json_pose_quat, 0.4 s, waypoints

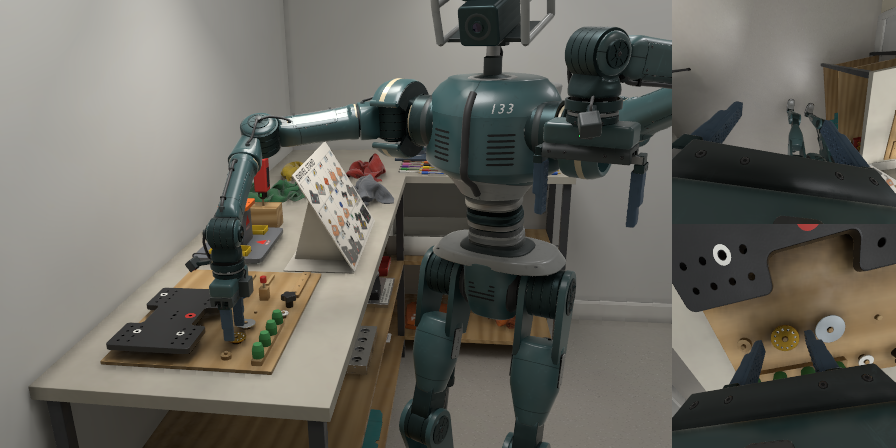R 503 -351 43, 0 -1 -100, -90 -43 0, 56. L 476 325 392, 0 0 -100, 0 -100 0, 110. Base. Camera 1353 554 673, -76 -56 -32, -58 81 -4
{"right": {"position": [0.503, -0.351, 0.043], "rotation": [0.003, 0.847, -0.532, 0.001], "gripper": 0.056}, "left": {"position": [0.476, 0.325, 0.392], "rotation": [0.000, -1.000, 0.000, 0.000], "gripper": 0.110}, "base": [0.000, 0.000, 0.000]}

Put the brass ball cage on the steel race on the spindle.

{"right": {"position": [0.501, -0.351, 0.030], "rotation": [0.000, 0.847, -0.532, -0.003], "gripper": 0.050}}
